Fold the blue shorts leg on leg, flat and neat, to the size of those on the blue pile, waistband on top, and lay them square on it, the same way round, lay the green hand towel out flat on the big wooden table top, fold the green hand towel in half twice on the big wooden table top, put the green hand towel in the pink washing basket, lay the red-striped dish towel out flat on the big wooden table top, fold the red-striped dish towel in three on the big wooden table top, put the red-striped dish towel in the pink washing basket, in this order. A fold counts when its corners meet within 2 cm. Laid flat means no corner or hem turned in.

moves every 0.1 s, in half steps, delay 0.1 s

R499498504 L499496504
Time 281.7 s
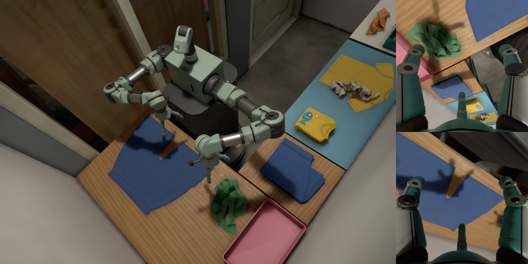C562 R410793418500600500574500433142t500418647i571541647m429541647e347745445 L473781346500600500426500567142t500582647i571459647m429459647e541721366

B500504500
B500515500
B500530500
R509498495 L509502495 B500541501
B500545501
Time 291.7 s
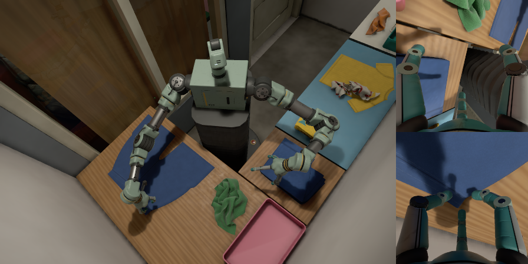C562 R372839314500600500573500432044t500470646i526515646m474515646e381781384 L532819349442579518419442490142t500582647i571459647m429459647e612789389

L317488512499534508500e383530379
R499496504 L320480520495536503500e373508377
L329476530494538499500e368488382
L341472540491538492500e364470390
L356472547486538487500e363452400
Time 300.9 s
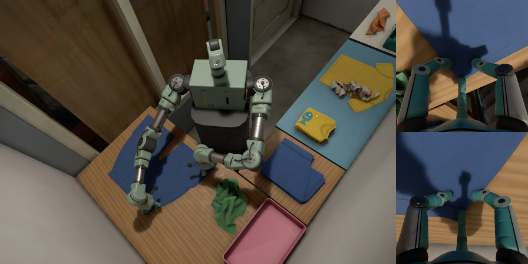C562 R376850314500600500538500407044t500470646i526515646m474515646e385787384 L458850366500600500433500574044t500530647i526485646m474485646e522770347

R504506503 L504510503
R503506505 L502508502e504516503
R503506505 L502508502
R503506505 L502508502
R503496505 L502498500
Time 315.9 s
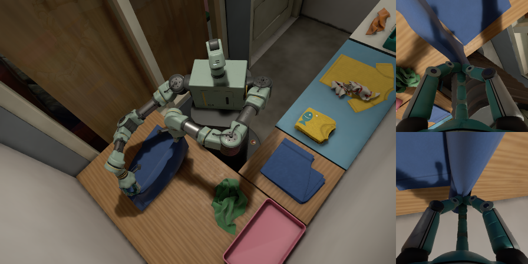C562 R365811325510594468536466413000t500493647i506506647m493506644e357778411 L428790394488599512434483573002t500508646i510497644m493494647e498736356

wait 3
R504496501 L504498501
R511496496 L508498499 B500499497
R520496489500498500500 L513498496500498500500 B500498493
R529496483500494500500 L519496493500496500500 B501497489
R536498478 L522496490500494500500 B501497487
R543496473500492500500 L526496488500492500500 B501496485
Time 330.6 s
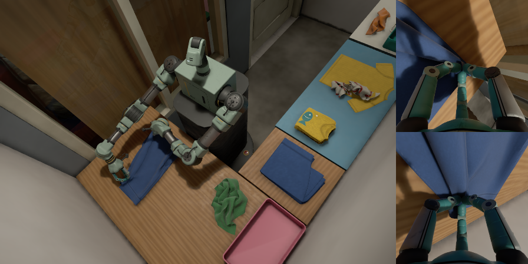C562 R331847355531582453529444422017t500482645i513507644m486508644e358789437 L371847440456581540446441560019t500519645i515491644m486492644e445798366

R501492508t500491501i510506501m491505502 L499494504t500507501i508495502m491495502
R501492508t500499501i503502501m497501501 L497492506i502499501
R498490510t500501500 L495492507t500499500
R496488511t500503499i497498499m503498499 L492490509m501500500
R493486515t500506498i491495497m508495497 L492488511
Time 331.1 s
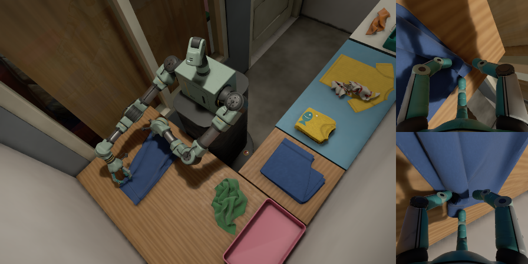C562 R330847356531583453529445422046t500470647i527516647m473515647e358789437 L370847441456581540446441560046t500531647i526485647m473484647e444797367

R491480517m508496498 L490482512
R491476517t500498501i502501501m498501501 L489476514
R491466515m495503502 L490466512
R496456511 L490458511
R498444510 L495446507
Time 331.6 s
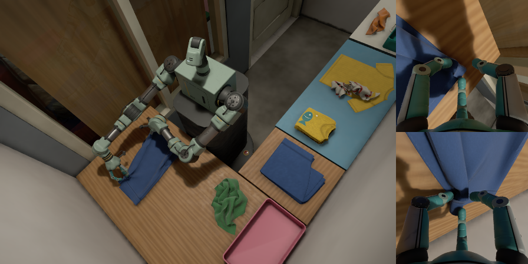C562 R327842359531583453529445422041t500471647i525514646m476514646e355788440 L367842444456581540446441560045t500530647i526485647m474484647e440794369

R499436508 L497438506
R501434506 L501436504e485466495
R504436503 L502440502e486470498
R506448503 L502450500
R506460503 L502460500
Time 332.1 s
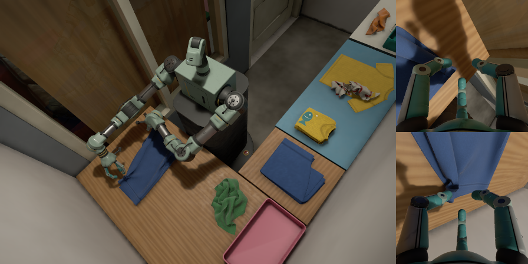C562 R326830360530583453529445422044t500470647i526515647m474515647e352785442 L366830445456581540446441560045t500530647i526485647m474484647e437787368

R506476503 L504476501
L504488501
hold
hold
hold
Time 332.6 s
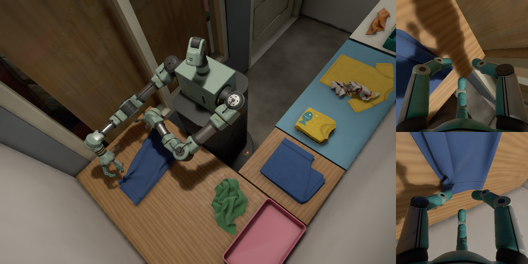C562 R326826360531583453529445422044t500470647i526515647m474515647e352784443 L366826445456581540446441560045t500530647i526485647m474484647e437785368

L508494491498500498500
L513490482497500495500
L520486467495498493500
R504496501 L526484456493496491500
L532482444492496488500
L535482435490496486500
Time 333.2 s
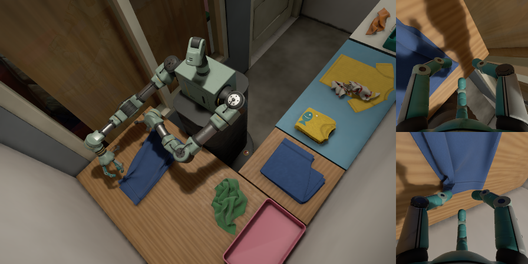C562 R326826360531583453529445422044t500470647i526515647m474515647e352784443 L370824437460584536442446561045t500530647i526485647m474484647e438780363

L538486431489494484500
L538490431489494484500
L538492433489494484500
L538494433490496484500
L536496433489494482500
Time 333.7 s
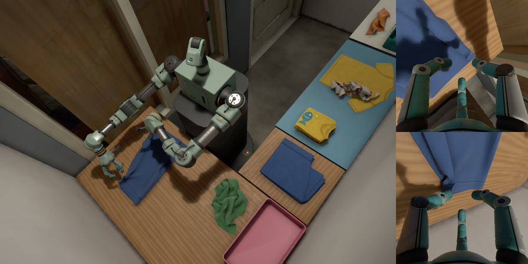C562 R326826360531583453529445422044t500470647i526515647m474515647e352784443 L378822422469591527434459563045t500530647i526485647m474484647e443772354

L536500433487494482500
L535504435485492481500
L535510435483492481500
L535518437483492479500
L533526437483492479500
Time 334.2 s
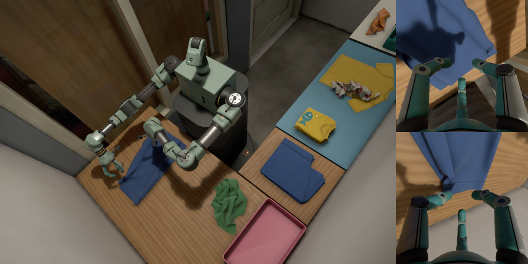C562 R326826360531583453529445422044t500470647i526515647m474515647e352784443 L385824407481597516426475562045t500530647i526485647m474484647e447765349

L533532437483490479500
L533536439483492479500
L532538443483492481500e505504497
L529536450487494484500
L523530461488494488500
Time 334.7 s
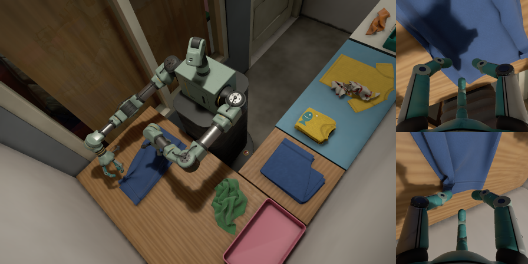C562 R326826360531583453529445422044t500470647i526515647m474515647e352784443 L392833394496600503420494559045t500530647i526485647m474484647e448764348

L517522472491496490500
L511510486
hold
L502498498
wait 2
L502512502
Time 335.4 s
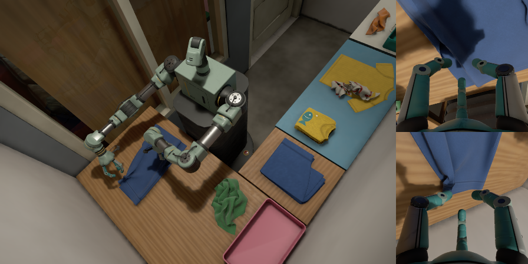C562 R326826360531583453529445422044t500470647i526515647m474515647e352784443 L394836390500600500419500558045t500530647i526485647m474484647e448764348

L501526504
L501538506
L499538506
L501538506
L499536504500498500500
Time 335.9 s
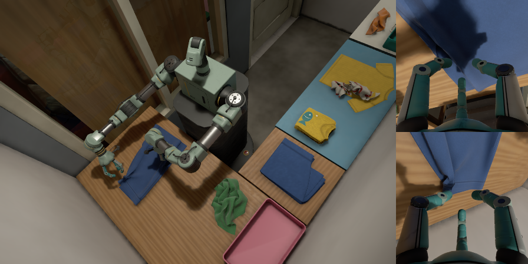C562 R326826360531583453529445422044t500470647i526515647m474515647e352784443 L394842391500600500419500558045t500530647i526485647m474484647e448769349

L501524504
L502512502
hold
hold
hold
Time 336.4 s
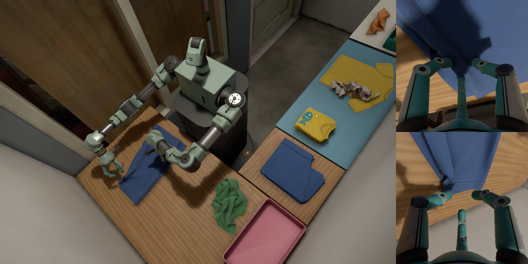C562 R326826360531583453529445422044t500470647i526515647m474515647e352784443 L393847391500600500418500557045t500530647i526485647m474484647e447771350

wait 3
L504500499
L504502499
L504504501
L502504500
L502504500
L502504500
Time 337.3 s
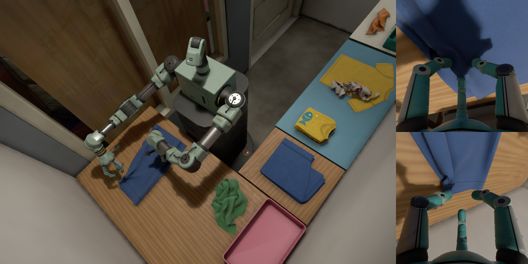C562 R326826360531583453529445422044t500470647i526515647m474515647e352784443 L393848391500600500418500557045t500530647i526485647m474484647e448772350

L504504501
L504504501
L502504500
L502504500502502500500
L502504500
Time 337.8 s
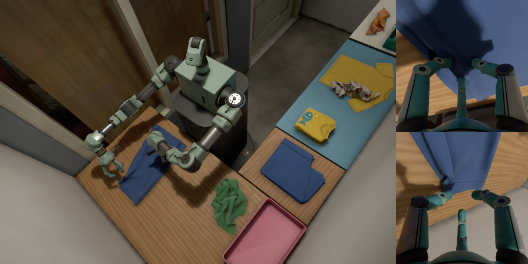C562 R326826360531583453529445422044t500470647i526515647m474515647e352784443 L393850391500600500418500558045t500530647i526485647m474484647e448773350

L502504500
L502504500
L504504501
L504504501
L504504501
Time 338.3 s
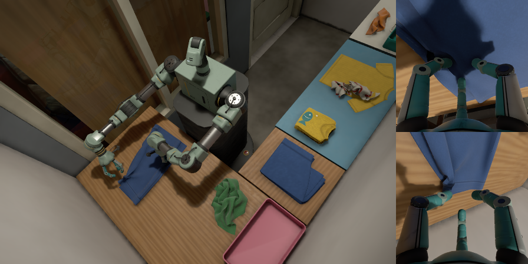C562 R326826360531583453529445422044t500470647i526515647m474515647e352784443 L393851391500600501419500558045t500530647i526485647m474484647e448774350

L502504500
L502504500
L502498500m500501500
hold
hold
hold
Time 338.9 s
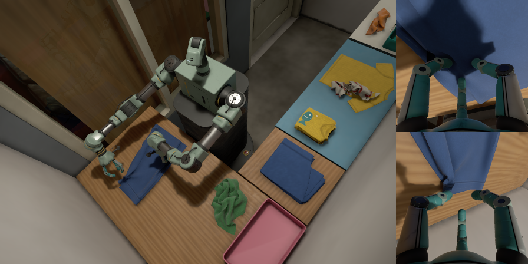C562 R326826360531583453529445422044t500470647i526515647m474515647e352784443 L393851391500600500419500558044t500530646i526485647m474485647e448774350

Li501501500
hold
Lt500498500i498502500m502502500
Lt500495500i496503500m504503500
hold
Lt500495500i495503500m505502500
Lt500495500i495503500m505502500
Lt500495500i495503500m505502500
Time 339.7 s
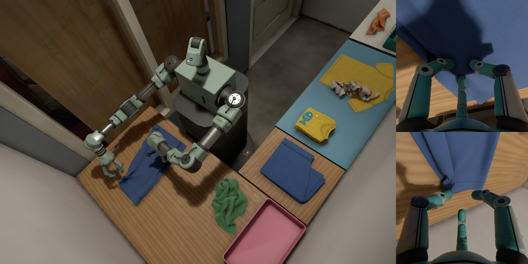C562 R326826360531583453529445422044t500470647i526515647m474515647e352784443 L393851391500600500419500558034t500524647i522488647m478487647e448774350

Lt500495500i495503500m505503500
L504500501t500495500i495503500m505503500
Lt500495500i494503500m505503500
Lt500495500i494503499m506503499
Lt500495500i493503499m506503499
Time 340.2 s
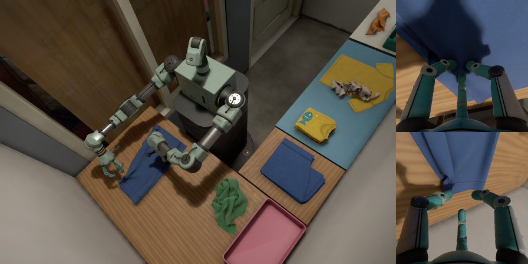C562 R326826360531583453529445422044t500470647i526515647m474515647e352784443 L393851391500600500419500558021t500517647i517491648m484491647e448774350

Lt500495500i493503499m506503499
Lt500494500i494503499m505503500
Lt500494500i497501499m505503500
Lt500493499m506504499
L502500500t500493499m505503499
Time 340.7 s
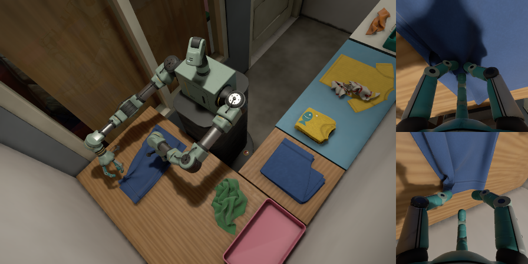C562 R326826360531583453529445422044t500470647i526515647m474515647e352784443 L393851391500600500419500558013t500511648i515492648m487493648e448774350

L502500500t500492499m503502499
Lt500495499m502502498
Lt500490494i486508493m515509491
L504498501t500480487i474515483m528517481
Lt500473480i465520471m536522469
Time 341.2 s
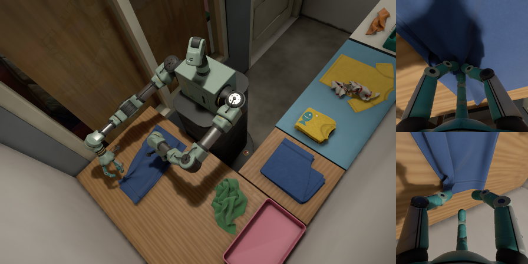C562 R326826360531583453529445422044t500470647i526515647m474515647e352784443 L393851391500600501419500558004t500506646i511493646m491493647e448774350

L504500501i468519472
Li469519473
hold
L502498500
hold
hold
L504500501
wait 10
L502496500
L504494501
L504490499
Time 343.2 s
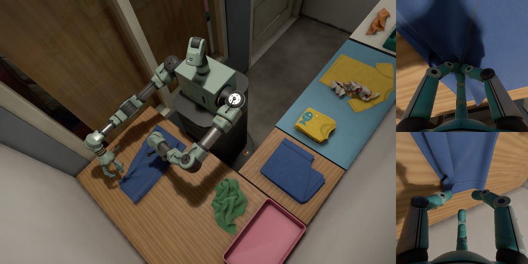C562 R326826360531583453529445422044t500470647i526515647m474515647e352784443 L393851391500600500419500558003t500506646i510494646m492493647e448774350

L506486499
L507484497
L509482495500498500500m533522471
L509484495
L509484493
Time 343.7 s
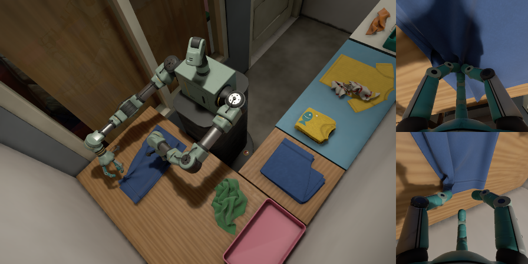C562 R326826360531583453529445422044t500470647i526515647m474515647e352784443 L394848390500600500418500557003t500506646i510494646m492493647e449772349

L509488493
L512490492
L513490492
L514490490
L516490489
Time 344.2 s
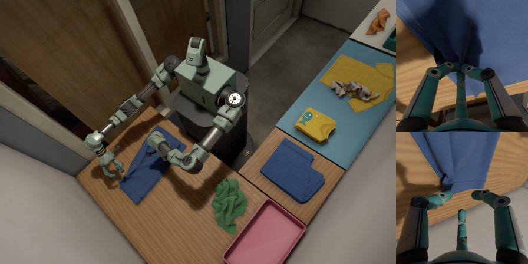C562 R326826360531583453529445422044t500470647i526515647m474515647e352784443 L396846389500600501418500557003t500506646i510494646m492493647e451771347

L516492489
L516494489
L514496490
L512496492
L511496494
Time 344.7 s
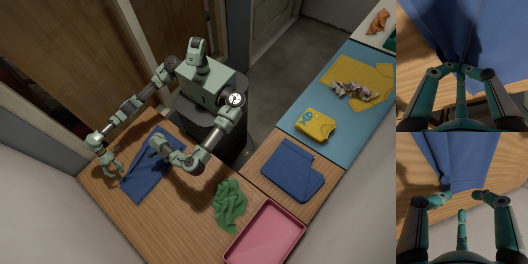C562 R326826360531583453529445422044t500470647i526515647m474515647e352784443 L399845386500600501418500557003t500506646i510494646m492493647e453770345

hold
hold
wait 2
L504504499498500502500
L504510499
L504514499
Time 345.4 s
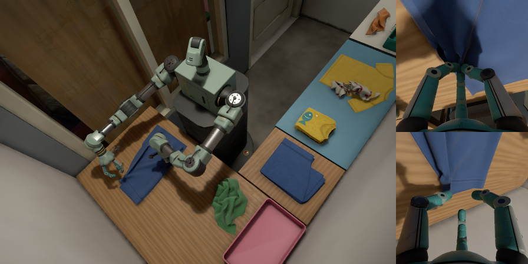C562 R326826360531583453529445422044t500470647i526515647m474515647e352784443 L400846386500600500418500557003t500506646i510494646m492493647e454770344

L504514499
L504514499
L504514499
hold
hold
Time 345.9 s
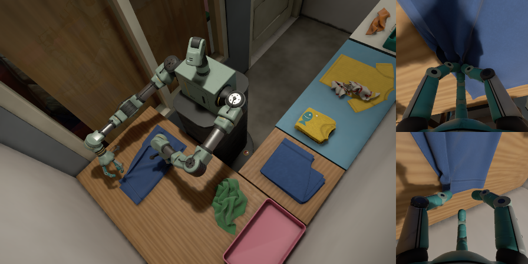C562 R326826360531583453529445422044t500470647i526515647m474515647e352784443 L400849385500600500418500557003t500506646i510494646m492493647e454772345

hold
hold
L504498501500502500500t500478484i473516477m529520475
Lt500495494i489507490m512510489
Lt500516499i509496499m490497498
L504498499t500521500i516491501m481492500
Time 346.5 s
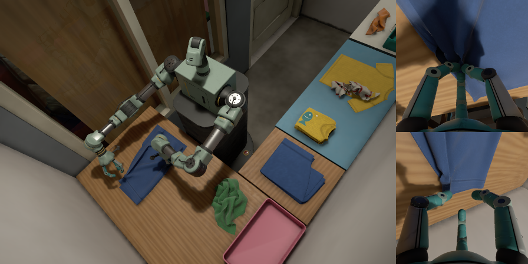C562 R326826360531583453529445422044t500470647i526515647m474515647e352784443 L400850385500600500419500558005t500510645i511495644m492494645e454772345

L507498497t500524501i518489502m479489501
L509498495t500514501i513492502m485492502
L509496495t500505501i505497501m495497501
L509496495
L509492495i499500500
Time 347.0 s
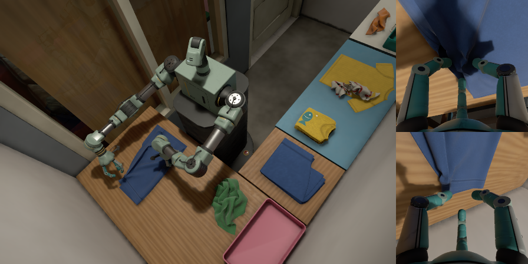C562 R326826360531583453529445422044t500470647i526515647m474515647e352784443 L401850384500600500419500558046t500531647i527485647m473484646e455772344

L509490495t500499500
L509484495
L507478495
L507466497
L505454497
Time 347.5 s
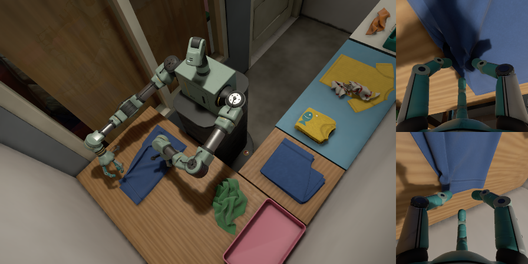C562 R326826360531583453529445422044t500470647i526515647m474515647e352784443 L402846383500600500419500558045t500530647i526485646m473485647e456770342

L504442499
L502434500
L504428501
L504428501
L502436500
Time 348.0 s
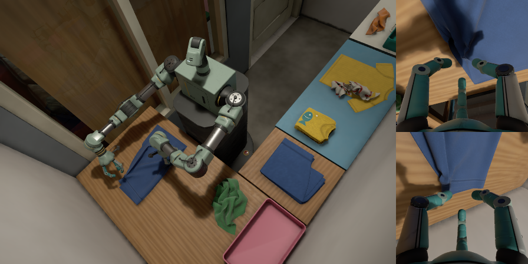C562 R326826360531583453529445422044t500470647i526515647m474515647e352784443 L402833383499600499419500558045t500530647i526485646m473485647e457760341

L502448502
L502466500
hold
hold
hold
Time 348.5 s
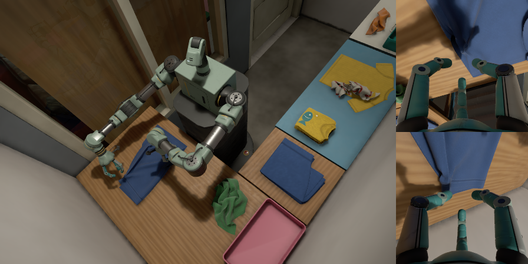C562 R326826360531583453529445422044t500470647i526515647m474515647e352784443 L403826383500600500419500558045t500530647i526485646m473485647e457755340

L500500502502500500500
L495500503504500503500
L489504504505502505500
L483504503507502509500
L479508505508502512500
L477508506510502512500
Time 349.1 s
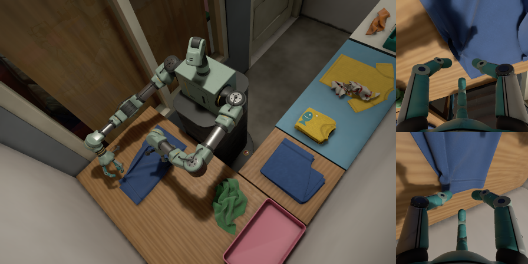C562 R326826360531583453529445422044t500470647i526515647m474515647e352784443 L400827383496600503419495559045t500530647i526485646m473485647e457757340

L474510508512502512500
L472510508512502514500
L472512509512502514500
L472512509512502514500
L472512509512504514500
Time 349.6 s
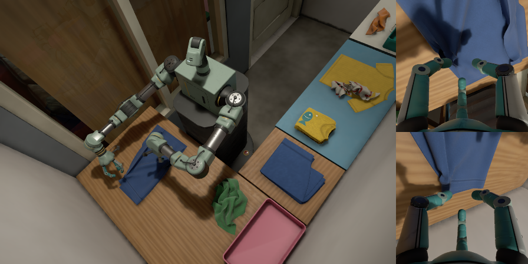C562 R326826360531583453529445422044t500470647i526515647m474515647e352784443 L393830386486598512422482559045t500530647i526485646m473485647e459764340

L472512509510504514500
L472512509510504514500
L472512511510502514500
L472514511512502512500
L470512511512502514500
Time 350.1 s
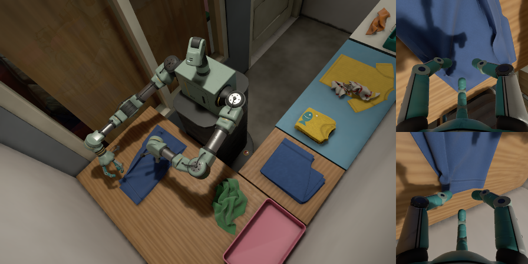C562 R326826360531583453529445422044t500470647i526515647m474515647e352784443 L386833388477595521425469559045t500530647i526485646m473485647e459771341

L470514511512502514500
L470514511510502514500
L470516511508502512500
L468516511508502512500e495540517
L468518511508502512500
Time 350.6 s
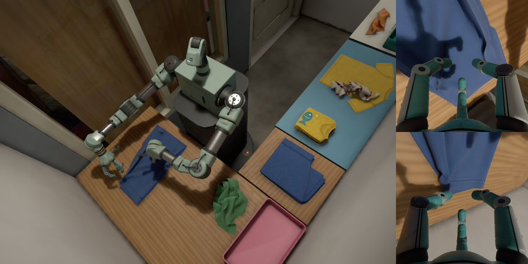C562 R326826360531583453529445422044t500470647i526515647m474515647e352784443 L378837390469591528430458558045t500530647i526485646m473485647e459779343

L468520511508502512500
L468520511508502513500
L467520513508502512500
L465518512508502512500
L465516514508502512500
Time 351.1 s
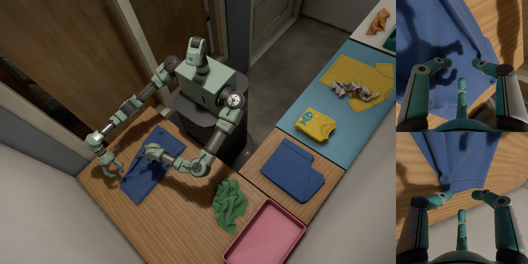C562 R326826360531583453529445422044t500470647i526515647m474515647e352784443 L370842393463586535435449556045t500530647i526485646m473485647e457786347

L467516517508502513500
L471516517508502513500
L472514522508502512500
L472512524509502510500
L473510526
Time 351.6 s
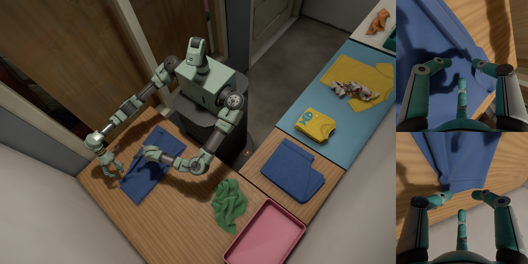C562 R326826360531583453529445422044t500470647i526515647m474515647e352784443 L362846397456580541440440554045t500530647i526485646m473485647e455792352

L473508528503500505500
L473504528
L471502530
L471500530
L473498530
